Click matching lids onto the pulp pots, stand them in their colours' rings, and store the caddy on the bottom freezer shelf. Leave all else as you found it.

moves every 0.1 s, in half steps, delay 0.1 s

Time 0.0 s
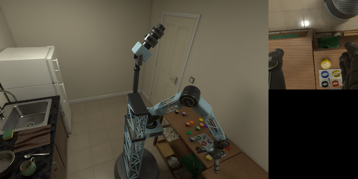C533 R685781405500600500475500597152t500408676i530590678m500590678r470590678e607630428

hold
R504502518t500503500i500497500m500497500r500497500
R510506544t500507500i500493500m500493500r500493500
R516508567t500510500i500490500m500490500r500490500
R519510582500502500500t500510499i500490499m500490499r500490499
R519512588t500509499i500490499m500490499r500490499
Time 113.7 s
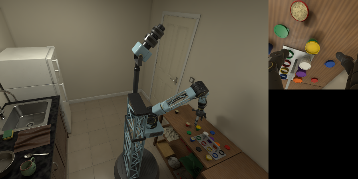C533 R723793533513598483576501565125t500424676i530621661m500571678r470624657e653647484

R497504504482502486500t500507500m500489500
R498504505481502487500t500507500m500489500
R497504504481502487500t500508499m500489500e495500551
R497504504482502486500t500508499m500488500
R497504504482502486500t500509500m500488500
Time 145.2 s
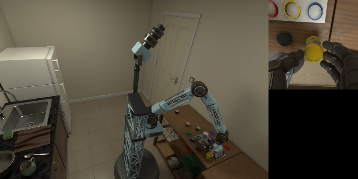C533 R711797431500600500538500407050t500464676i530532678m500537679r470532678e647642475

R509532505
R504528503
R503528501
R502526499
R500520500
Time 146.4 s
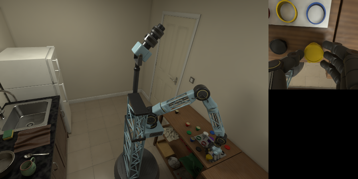C533 R713808432500600500538500407050t500464676i530532678m500538678r470532678e654648473

R499510503t500535486i500485495m500475493r500485495
R498510501t500534486i500488496m500470492r500487496
Rt500533487i500491498m500469492
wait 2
R498516501
R498520501
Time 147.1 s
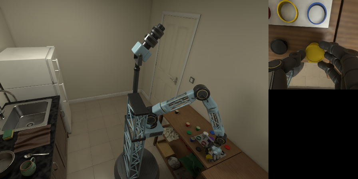C533 R713808433501600499538499407048t500468674i530522676m500539678r470524676e653648473

R498524501t500534487i500491497m500473494
R498526501
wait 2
R498522501t500526491i500493498m500479496r500491497
R498518501t500509497i500498499m500493499r500497499
R498514501t500499500i500500501m500500501r500500501
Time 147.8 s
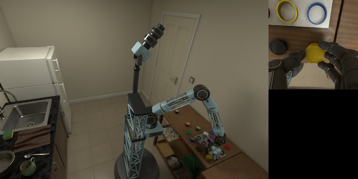C533 R713809433501600499538499407048t500468674i530522676m500540678r470525676e654649473

R498512501t500501500i500499500m500499500r500499500
Rt500501500i500499500m500499500r500499500
Rt500500501i500503502m500497499r500502501
Rt500504500i500502501m500496499r500501501
Rt500508499i500500501m500494499r500499501
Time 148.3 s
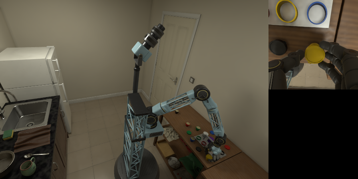C533 R713810433501600499538499407053t500465675i530525677m500541678r470527677e654649473

Ri500497500m500495500r500497500
Ri500496499
R500498500m500494499r500496499
R500478500t500510498i500495499m500492499
R502452504r500495499
R512430521500504500500t500511497i500494498
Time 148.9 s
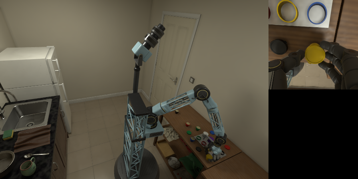C533 R713807433500600500538499407051t500467675i530525677m500541678r470526678e653648473

R523426540501510502500m500492499
R540442561501516502500
R551458575500518500500
R552470582500520500500
R550474578500520500500
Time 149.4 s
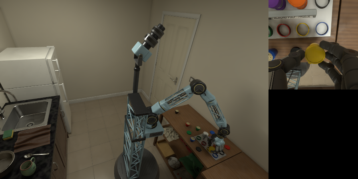C533 R722792447500600500527500404051t500467675i530524677m500541678r470526678e648642485

R540480561500516500500
R529486544500510500500
R515492522
hold
hold
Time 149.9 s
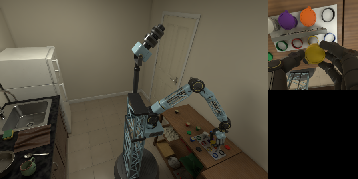C533 R730788459500600500516500401051t500467675i530524677m500541678r470526678e649643495

R499522503
R501546506
R503564505
R502568504
R501558502
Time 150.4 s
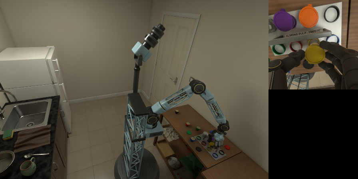C533 R730798460500600500517500401051t500467675i530524677m500541678r470526678e653648495

R498544501
R499532498
R500526500
R500516500
hold
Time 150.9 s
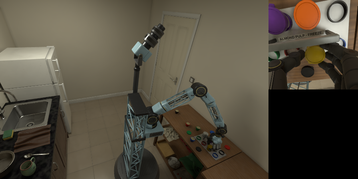C533 R730808460500600500517500401051t500467675i530524677m500541678r470526678e658654494

R498502501
hold
R498498501
R500474500
R500446500
R500414500m500493500r500495498
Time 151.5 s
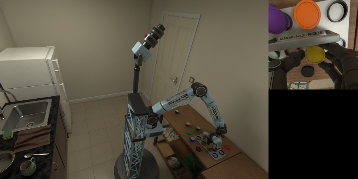C533 R730807460500600500517500401051t500467675i530524677m500541678r470526678e658653494

R498400501
R498408496
R499432494
R498480492
R498522496
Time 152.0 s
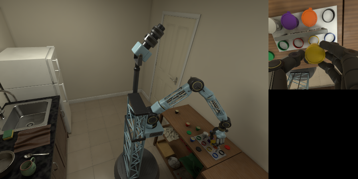C533 R730784459501600500516500401051t500467675i530524677m500541679r470526677e648642495

R499530498
hold
hold
R500498500
hold
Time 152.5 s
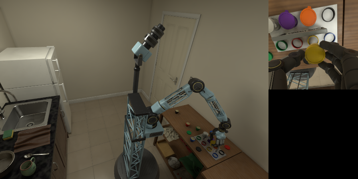C533 R729788459500600500517500401051t500467675i530524677m500541679r470526677e649643494

hold
R502522504
R503546507
R503564505
R500566504
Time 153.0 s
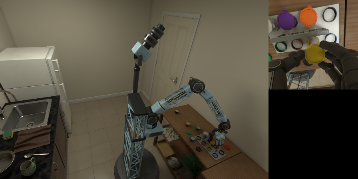C533 R730792460500600500517500401051t500467675i530524677m500541679r470526677e651646495

R499556503
R500544500
R499532498
R500526500
R501514502
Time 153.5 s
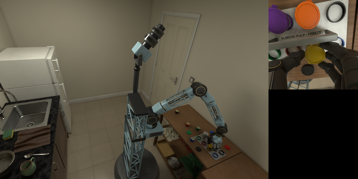C533 R730806460500600500517500401051t500467675i530524677m500541679r470526677e658653494

hold
hold
hold
R500474500
R500444500i500493498
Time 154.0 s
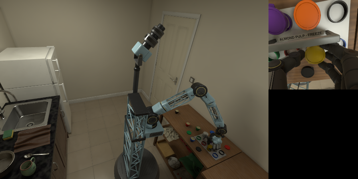C533 R730808460500600500517500401051t500467675i530524677m500541679r470526677e659654493

R500412500
R497402499
R497408495
R498432492
R499480494
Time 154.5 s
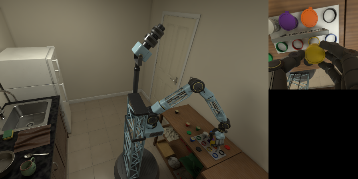C533 R730788460501600500516500401051t500467675i530524677m500541679r470526677e649643495

R498524496
R499530498
hold
hold
hold
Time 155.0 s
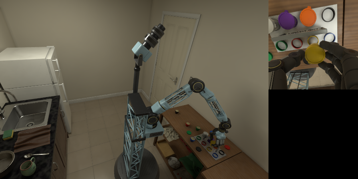C533 R730788459500600500517500401051t500467675i530524677m500541679r470526677e649643494

R504524503
R503546507
R503564507
R502566504
R501556502
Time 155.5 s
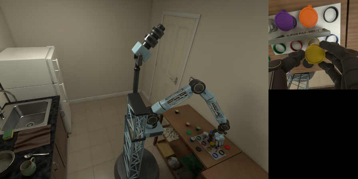C533 R730796460500600500517500401051t500467675i530524677m500541679r470526677e653648494

R500544500
R500532500
R498526501
R501514502
hold
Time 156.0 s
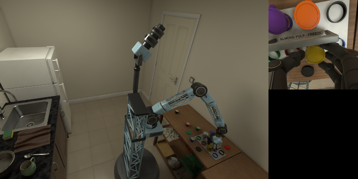C533 R730807460500600500517500401051t500467675i530524677m500541679r470526677e658654493

hold
R498502501
Rt500508498i500495498m500495499r500496499
R500502500t500503500i500498500m500498500r500499500
R499502498t500499500i500501500m500501500r500501500
R499500498
Rt500499500i500501500m500501500r500501500
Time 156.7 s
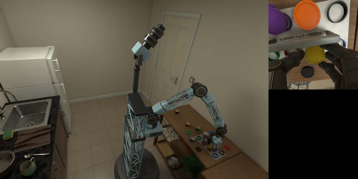C533 R730808460500600500517500401054t500465676i530525677m500542679r470526677e659654493

Ri500501500m500501500r500502500
Rt500497500i500504500m500503500r500504500
Rt500493500i500511500m500506500r500511500
Rt500491500i500517501r500514501
Rt500494500i500512500r500510500
Rt500497500i500506500m500500499r500505500
Ri500501500m500498499
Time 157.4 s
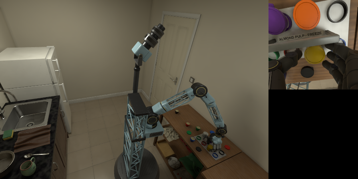C533 R730808460500600500517500401067t500458676i530540678m500548679r470539678e659654493

hold
Rm500497500
R501500497
Rm500497500
R501498497m500497500
R500492500m500497500
R500484500
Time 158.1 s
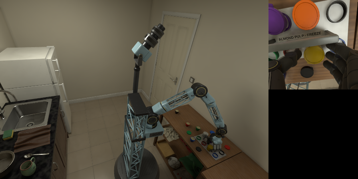C533 R730808459500600500517500401063t500457676i530541678m500543678r470541678e659654493

R500460500
R496436500500502500500
R478424499500510500500
R453434498500520500500
R431470499501530502500
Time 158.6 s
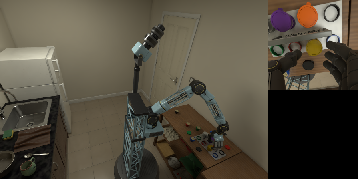C533 R730798460500600500515500401061t500457676i530541678m500542678r470541678e652647494

R414508501501536502500
R409536499501540502500
R412542497498540501500
R429538500498530501500
R453530502500518500500
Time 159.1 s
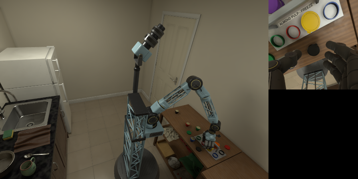C533 R707797459500600500481500402061t500457676i530541678m500542678r470541678e644639497

R475516499501508502500
hold
hold
hold
R500528500t500498500i500502500m500501500r500502500
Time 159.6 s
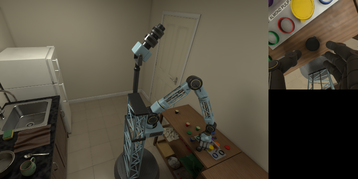C533 R701801459500600500473500404061t500457676i530541678m500542678r470541678e644639497

R500554500t500496500i500504500m500503500r500504500
R500564500
R500554500
R500544500
R500538500m500501500
